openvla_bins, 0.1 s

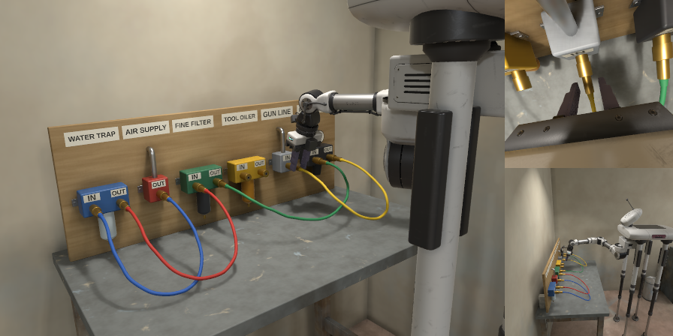R 151 -7 1352, -13 87 48, 82 -17 54, 34. Base. Camera 488, -4 -97 -24

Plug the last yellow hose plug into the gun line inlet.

130 123 124 128 128 128 79 128 128 128
